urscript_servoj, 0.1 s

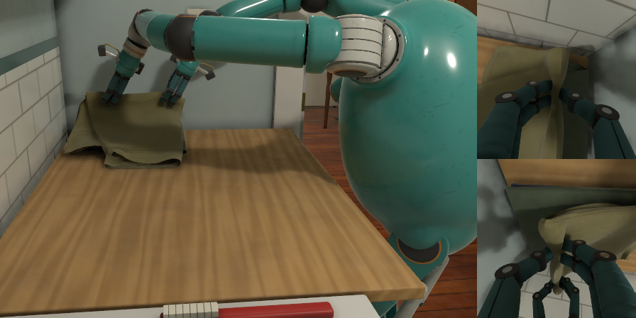R joints 127 7 -111 52 -71 46 110, 607 194 130, 46 24 -86, -73 65 -21, 3, tips 0 -10 144, 12 10 145, -12 10 146. L joints 94 52 -69 64 -117 75 -4, 717 305 129, 46 23 -86, 72 -65 22, 5, tips 0 10 143, 12 -12 145, -12 -11 145. Torso joints 458. Base. Camera -352 1099 412, 58 -75 -33, -78 -62 2
servoj([2.2189, 0.1223, -1.9372, 0.9139, -1.2321, 0.8055, 1.9265]) # right
rq_move(248) # right
set_thumb([0.000, -0.010, 0.144]) # right
set_index([0.012, 0.010, 0.145]) # right
set_middle([-0.012, 0.010, 0.146]) # right
servoj([1.6385, 0.9105, -1.1962, 1.1143, -2.0437, 1.3175, -0.0702]) # left
rq_move(245) # left
set_thumb([0.000, 0.010, 0.143]) # left
set_index([0.012, -0.012, 0.145]) # left
set_middle([-0.012, -0.011, 0.145]) # left
set_torso([0.458])
set_base([0.000, 0.000, 0.0000])

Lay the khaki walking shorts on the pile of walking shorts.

servoj([2.1915, 0.1263, -1.9495, 0.8961, -1.2411, 0.8016, 1.8994]) # right
rq_move(255) # right
set_thumb([0.000, 0.005, 0.137]) # right
set_index([0.012, -0.002, 0.140]) # right
set_middle([-0.012, -0.004, 0.140]) # right
servoj([1.6361, 0.8607, -1.2004, 1.0532, -2.0510, 1.2924, -0.0748]) # left
rq_move(255) # left
set_thumb([0.000, -0.003, 0.137]) # left
set_index([0.012, 0.000, 0.140]) # left
set_middle([-0.012, 0.000, 0.141]) # left
set_base([0.000, 0.000, 0.0001])
